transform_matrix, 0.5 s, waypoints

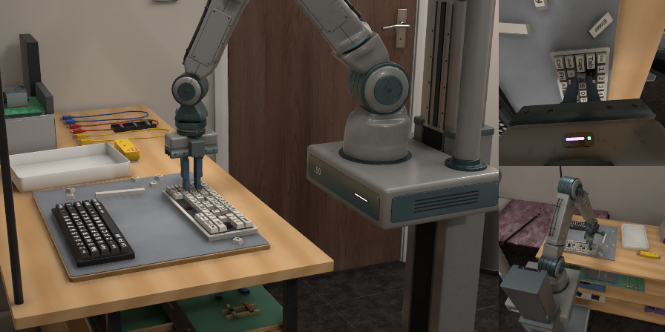R 453 -142 52, 1 -1 -100, -100 -2 -1, 16. Base. Camera 988 1479 646, -37 -88 -31, -92 39 0
matrix: 0.025 -1.000 0.008 0.453 -1.000 -0.025 -0.009 -0.142 0.010 -0.008 -1.000 0.052; gripper: 0.016
base: 0.000 0.000 0.000

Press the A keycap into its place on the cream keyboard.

matrix: 0.024 -1.000 0.009 0.453 -1.000 -0.024 -0.010 -0.144 0.010 -0.008 -1.000 0.051; gripper: 0.031
